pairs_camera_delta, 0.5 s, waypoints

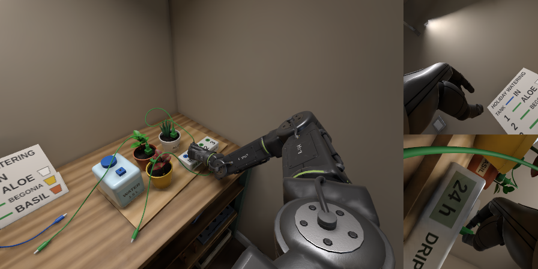R -32 57 818, -10 -40 91, -99 -1 -12, 1, tips 11 30 104, 13 50 106, 5 38 53, -8 36 47, -18 35 43. L -492 238 301, -58 5 81, 23 97 11, 14, tips 13 -21 105, 13 -58 105, 6 -37 62, -8 -33 55, -18 -34 49. Base. Head -46 37. Camera 623, 0 -79 -61

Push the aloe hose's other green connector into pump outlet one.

R: position x=+1 y=+6 z=+5 rotation rx=-0.2 ry=-0.2 rz=+0.2 grip=-1 thumb thumb_x=+10 thumb_y=+27 thumb_z=-14 index index_x=+6 index_y=-28 index_z=-15 middle middle_x=+0 middle_y=+0 middle_z=+1 ring ring_x=+0 ring_y=+0 ring_z=+1 little little_x=+0 little_y=+0 little_z=+0 | L: position x=+0 y=+0 z=+1 thumb thumb_x=+0 thumb_y=+0 thumb_z=+0 index index_x=+0 index_y=+0 index_z=+0 middle middle_x=+0 middle_y=+0 middle_z=+0 ring ring_x=+0 ring_y=+0 ring_z=+0 little little_x=+0 little_y=+0 little_z=+0 | base forward=+0 left=+0 turn_left=+0.0
